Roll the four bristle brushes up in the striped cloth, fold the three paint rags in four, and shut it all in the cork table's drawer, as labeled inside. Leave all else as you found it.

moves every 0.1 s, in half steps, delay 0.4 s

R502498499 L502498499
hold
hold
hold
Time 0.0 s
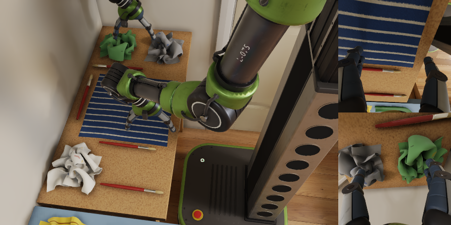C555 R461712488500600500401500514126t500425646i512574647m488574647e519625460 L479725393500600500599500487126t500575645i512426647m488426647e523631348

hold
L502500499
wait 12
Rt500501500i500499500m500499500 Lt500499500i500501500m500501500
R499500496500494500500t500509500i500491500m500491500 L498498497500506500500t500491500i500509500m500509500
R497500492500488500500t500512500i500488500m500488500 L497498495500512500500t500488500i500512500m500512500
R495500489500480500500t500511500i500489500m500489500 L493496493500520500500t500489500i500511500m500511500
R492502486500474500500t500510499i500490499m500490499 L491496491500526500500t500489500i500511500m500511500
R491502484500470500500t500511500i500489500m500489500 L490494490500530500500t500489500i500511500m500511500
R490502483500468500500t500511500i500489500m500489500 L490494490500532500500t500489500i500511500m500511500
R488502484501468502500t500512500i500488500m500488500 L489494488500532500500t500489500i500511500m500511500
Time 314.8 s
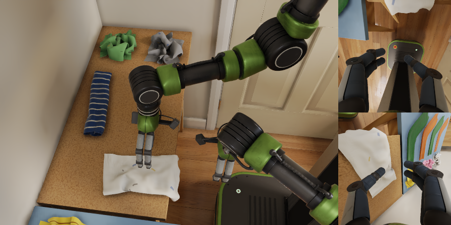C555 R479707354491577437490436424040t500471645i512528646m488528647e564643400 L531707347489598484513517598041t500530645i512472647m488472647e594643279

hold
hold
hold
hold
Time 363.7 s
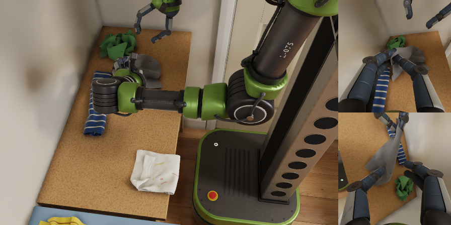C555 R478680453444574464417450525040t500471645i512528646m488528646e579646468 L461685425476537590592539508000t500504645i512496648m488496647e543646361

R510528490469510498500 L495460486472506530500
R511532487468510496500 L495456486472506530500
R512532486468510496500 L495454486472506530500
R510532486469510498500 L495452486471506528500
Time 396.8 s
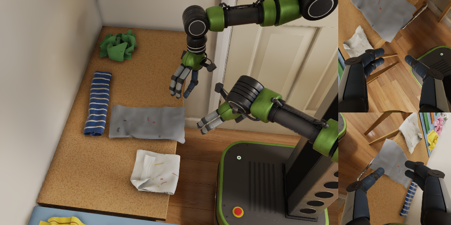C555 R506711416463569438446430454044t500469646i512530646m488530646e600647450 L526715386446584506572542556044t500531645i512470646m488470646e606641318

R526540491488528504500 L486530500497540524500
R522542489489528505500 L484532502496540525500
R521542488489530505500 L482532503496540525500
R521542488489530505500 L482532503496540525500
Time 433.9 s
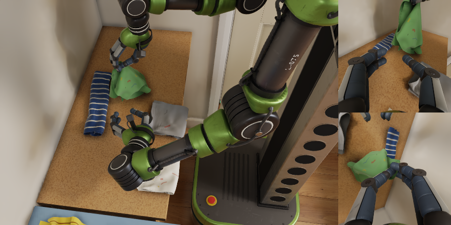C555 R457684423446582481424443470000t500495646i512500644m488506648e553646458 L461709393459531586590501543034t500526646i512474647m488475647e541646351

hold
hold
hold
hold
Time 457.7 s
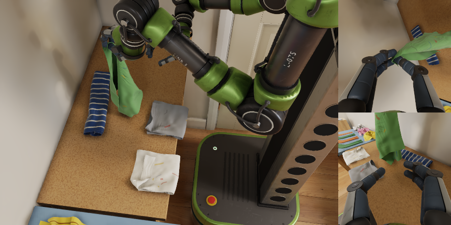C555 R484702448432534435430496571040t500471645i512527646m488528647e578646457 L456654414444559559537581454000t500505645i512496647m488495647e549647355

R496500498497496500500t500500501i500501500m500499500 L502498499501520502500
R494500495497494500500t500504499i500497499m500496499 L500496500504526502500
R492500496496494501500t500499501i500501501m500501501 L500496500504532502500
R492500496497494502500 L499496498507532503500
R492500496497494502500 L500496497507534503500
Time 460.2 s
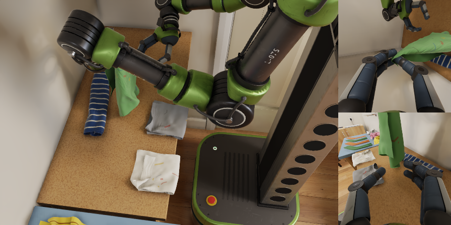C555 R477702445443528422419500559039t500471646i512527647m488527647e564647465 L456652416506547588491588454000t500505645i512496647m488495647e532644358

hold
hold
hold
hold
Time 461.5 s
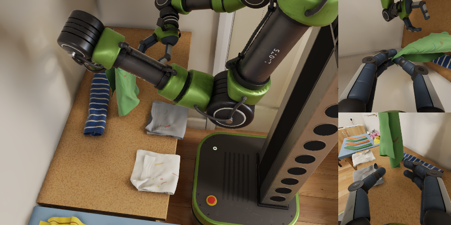C555 R477702444444527422419500558039t500471646i512527647m488527647e563647465 L456652416506547588491588454000t500505645i512496647m488495647e532644358

R479498446497486502500
R482498447497486502500
R486498453497490502500
R491498463497492502500
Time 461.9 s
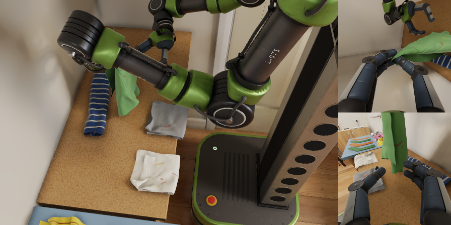C555 R473702437449525418415500553039t500471646i512527647m488527647e559647466 L456652416506547588492588454000t500505645i512496647m488495647e532644358

R495498476
hold
hold
hold
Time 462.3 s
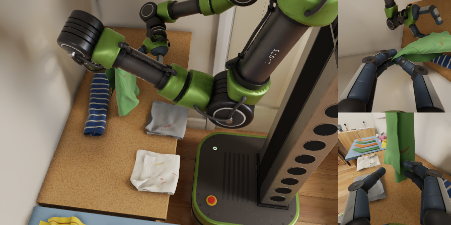C555 R470702429454523414412500547039t500471646i512527647m488527647e554646467 L456652415506547588491588454000t500505645i512496647m488495647e532644358

hold
hold
R498498501500498500500t500504500i500497500m500496500
R497498502500494500500t500506500i500494500m500494500
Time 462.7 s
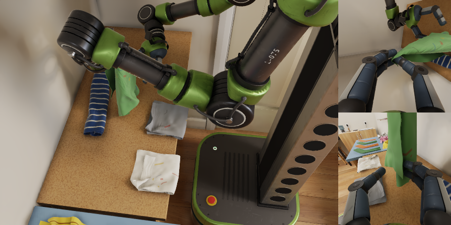C555 R470702427455522413411500546039t500471646i512527647m488527647e552646467 L456652415506547588491588454000t500505645i512496647m488495647e532644358

R495498503498492501500t500506500
R495500506498492501500t500506500i500494500m500494500
R496500505497492500500t500506500i500494500m500494500
R495498503498492501500t500506500i500494500m500494500
R495498503t500506500i500494500m500494500
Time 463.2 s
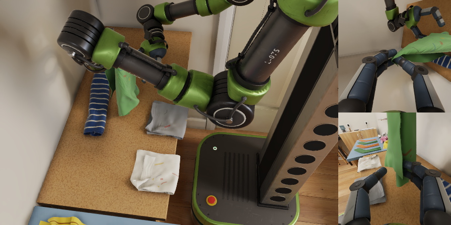C555 R469702427457522413410500544031t500476646i512524647m488523647e551645467 L456652415506547588491588454000t500505645i512496647m488495647e532644358

R495500503t500506500i500494500m500494500
R495498503t500506500i500494500m500494500
R495500503t500506500i500494500m500494500
Rt500506500i500494500m500494500
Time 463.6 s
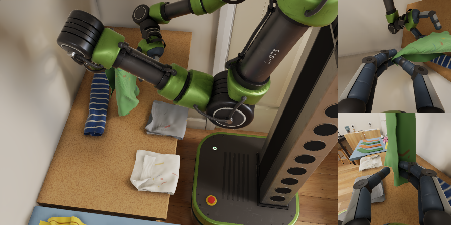C555 R469702428461521410408500540018t500482646i512517647m488517647e546644468 L456652415506547588491588454000t500505645i512496647m488495647e532644358

R494498502t500506499i500494499m500493499
Rt500506499i500494499m500493499
R496498501t500506500i500494500m500494500
Rm500494500
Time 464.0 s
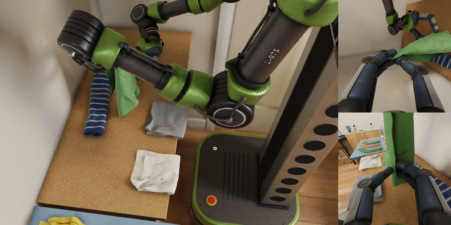C555 R467702429461521410408500539004t500489646i512511647m488510647e544644469 L456652415506547588491588454000t500505645i512496647m488495647e532644358

Rt500501499i500494500m500493499
Rt500509496i500493497m500492496
Rt500518491i500487494m500485493
Rt500526486i500482490m500481489
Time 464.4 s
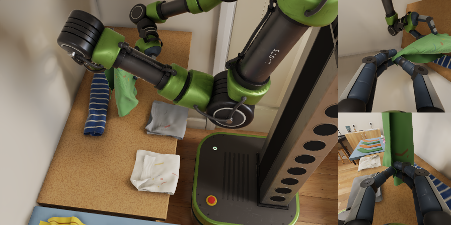C555 R466702429461521410408500539000t500493647i512507648m488507648e543643469 L456652415506547588491588454000t500505645i512496647m488495647e532644358

Rt500526485i500481490m500479489
Ri500482490
hold
hold
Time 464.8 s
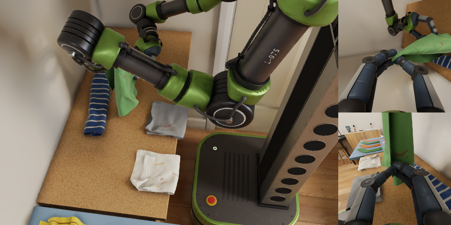C555 R466702429461521410408500539000t500493647i512504648m488505648e542643469 L456652415506547588491588454000t500505645i512496647m488495647e532644358

hold
hold
hold
hold
hold
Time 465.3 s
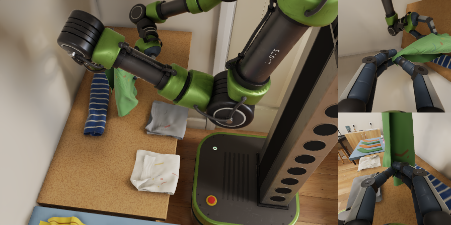C555 R466702429461521410408500539000t500494646i512504647m488505648e543643469 L456652415506547588491588454000t500505645i512496647m488495647e532644358

hold
R515492504503508493500 L503496510
R529486509507514485500 L503494522
R539480514511520480500 L505492531499498498500
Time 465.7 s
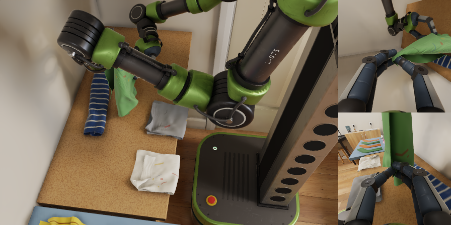C555 R466702429461521410408500539000t500494646i512504647m488505648e543643469 L456652415506547588491588454000t500505645i512496647m488495647e532644358

R543476516511524477500 L506492533
R545476515509524479500 L504492534
R544476513509524479500 L503492532499498498500
R541476513509524479500 L502492533
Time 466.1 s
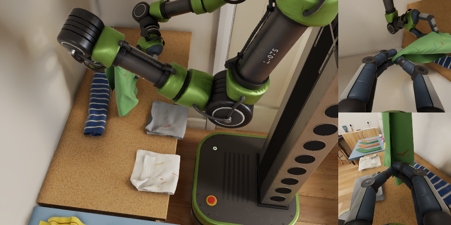C555 R468701430459525412410503544000t500494646i512504647m488505648e547645468 L456651417506547588492588454000t500505645i512496647m488495647e531644359

R541476513511524477500 L503492532499498498500
R541476513511526477500 L504494534
R543476512512526479500 L506494533499500498500
R547470508513528476500 L504496529497498500500
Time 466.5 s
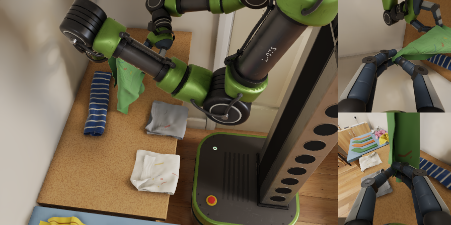C555 R475698433451536420417511555000t500494646i512503647m488505648e563647465 L457650423506548588493588453000t500505645i512496647m488495647e530644360

R548462503513528474500t500524486 L503496525496498501500
R552456497515530472500 L502498523494498502500
R553452495515532472500 L503500522492498503500
R553452495515532472500 L502502520492498503500
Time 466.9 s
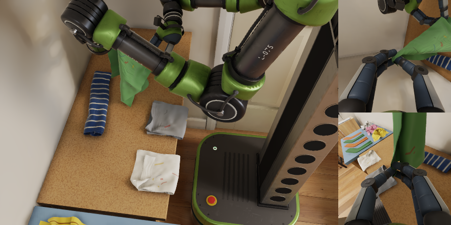C555 R481694435446547431428516568000t500494646i512503647m488504648e576647460 L457649428506548587494588452000t500505645i512496647m488495647e529644362

R554452496514532471500 L503502522493498505500
R554452496514532471500 L502502520493498505500
R553452495514532471500 L502502523493500505500
R551452496514532471500 L501502522492498503500
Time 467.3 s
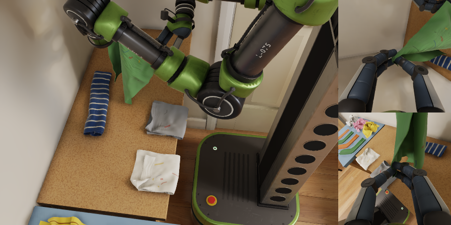C555 R489688435444561445444520580000t500494646i512503647m488504648e591644456 L457649432504551586494586449000t500505645i512496647m488495647e528643364

R548452495515532472500 L502502520492498503500t500479488
R540454494513530474500m500481490 L502506516491498504500
R531458492511528477500 L501512509491498504500
R523460491509526479500 L501518504488498504500
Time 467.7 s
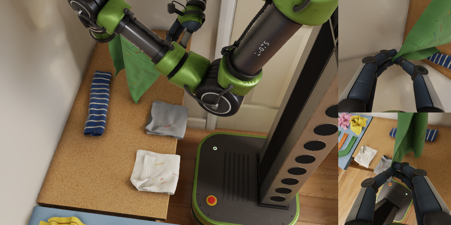C555 R498681435447575460463521590000t500495646i512503647m488504648e604639455 L457650436502555584492584446000t500505645i512496647m488495647e527643365

R520462491509526479500 L501522502488498504500
R517462490511524477500 L503522500488498504500
R517462490511524477500 L503524500488498504500
R516462488512524479500 L504522502488498504500
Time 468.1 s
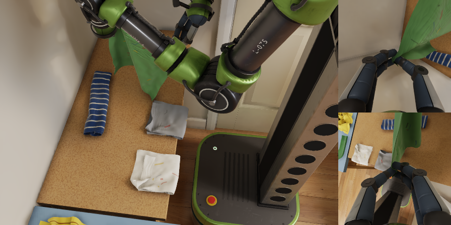C555 R504674434453585475481518596000t500495646i512503647m488504647e612636460 L457652438500559581492581442000t500505645i512496647m488495647e527642367

R517462490512526479500 L501522502488498504500
R517462490511526477500 L501522502488498504500
R517464490509524479500 L501520502488498504500
R511474492507518485500 L501516502
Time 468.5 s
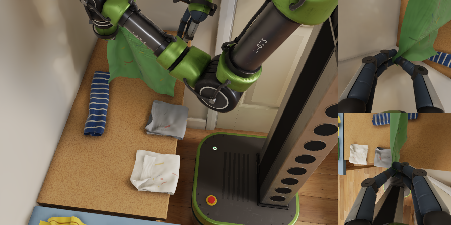C555 R507668433461591486497514599000t500495646i512503647m488503647e612636467 L457656439498564577491576436000t500505645i512496647m488495647e527642368

R508486494
R505494497502504496500 L502502499498500501500
R503498498
hold
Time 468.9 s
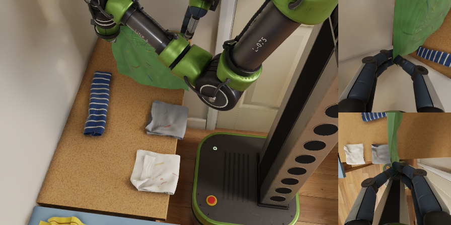C555 R509662432471596497511507599000t500495646i512503647m488503647e607638474 L457660439496569572490572431000t500505645i512496647m488495647e528642369

hold
hold
hold
hold
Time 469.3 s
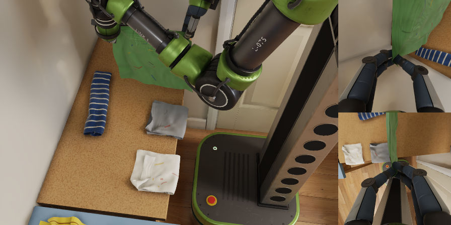C555 R510661432474596499514505599000t500495646i512503647m488503647e604639475 L456660439496570571490571430000t500504645i512496647m488495647e528642369

hold
hold
hold
hold
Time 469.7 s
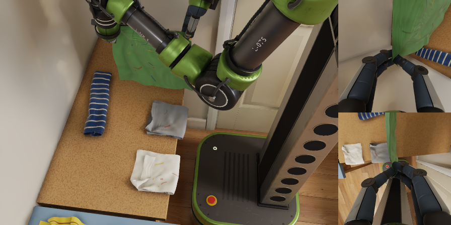C555 R510661432474597499514505599000t500495646i512503647m488503647e604639475 L456660439496570571490571430000t500504645i512496647m488495647e528642369

hold
hold
hold
hold
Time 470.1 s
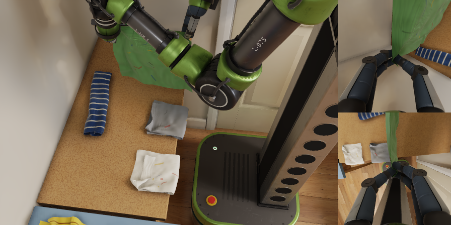C555 R510661432474597499514505599000t500495646i512503647m488503647e604639475 L456660439496570571490571430000t500504645i512496647m488495647e528642369

hold
hold
hold
hold
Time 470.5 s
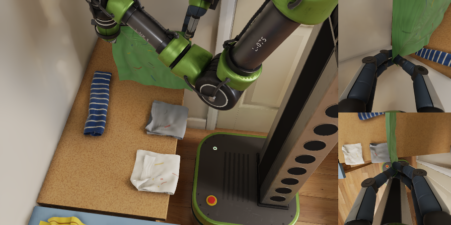C555 R510661432474597499514505599000t500495646i512503647m488503647e604639475 L456660439496570571490571430000t500504645i512496647m488495647e528642369

hold
hold
hold
hold
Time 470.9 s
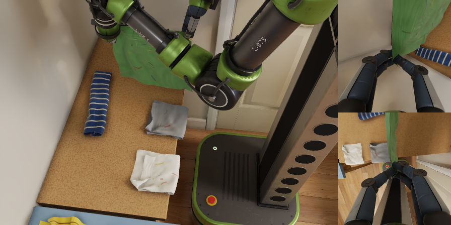C555 R510661432474597499514505599000t500495646i512503647m488503647e604639475 L456660439496570571490571430000t500504645i512496647m488495647e528642369

hold
R502516503503500500500 L500520503
R502532506504500499500 L497540507
R503546508506500498500 L499554508499502498500
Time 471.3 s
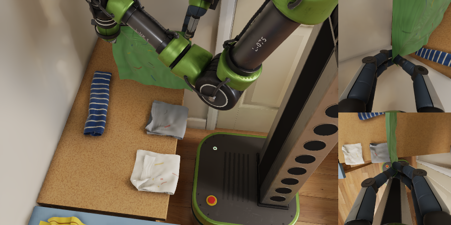C555 R510661432474597499514505599000t500495646i512503647m488503647e604639475 L456660439496570571490571430000t500504645i512496647m488495647e528642369

R503548510506500498500 L501554512
R506544518508500497500 L504546519
R505538528508500497500 L505538528497502500500
R508530536509500499500 L508530536
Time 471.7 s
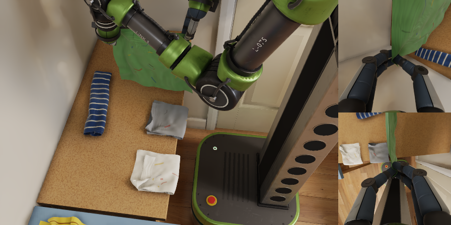C555 R510664433474597500514504599000t500495646i512503647m488503647e604639475 L456664440496570571490571430000t500504645i512496647m488495647e528642369

R507526541510500497500 L508524543
R508522543510500497500 L508522546
R508522546510500497500 L509520547499500498500
R510522545509500496500 L508522546499502498500
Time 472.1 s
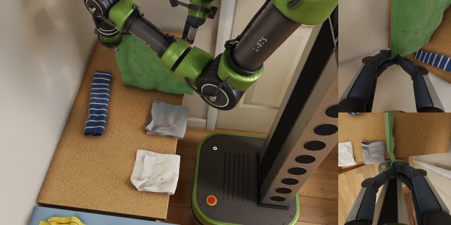C555 R510671436476597504514500599000t500495646i512503647m488503647e607638475 L456672443498571571490570429000t500504645i512496647m488495647e529642370

R510524545509500496500 L508522546497502500500
R508526543509500496500 L508526543497502500500
R507528541509500499500 L510528542
R507530541509500499500 L509530540
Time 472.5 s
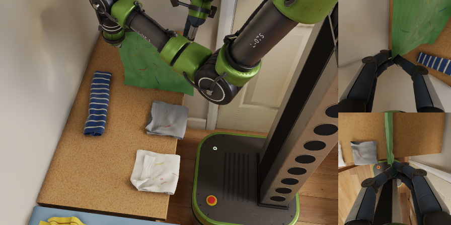C555 R511675444477597509514494599000t500495646i512503647m488503647e610637471 L457676451498571570490569429000t500504645i512496647m488495647e527642373

R507530541509500499500 L509530540499500498500
R509532540508500497500 L507530541499502498500
R509532540508500497500 L507530541
R509532540508502497500 L507530541
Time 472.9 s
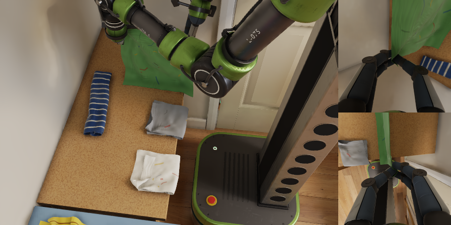C555 R512680451479597513514489598000t500495646i512503647m488503647e612636467 L458680458499572569489569428000t500504645i512496647m488495647e526640376

R509530540509502499500 L507530541499500498500
R508530539509500499500 L509530540
R508532539508500497500 L508532539497502500500
R508534539506500498500 L508534539
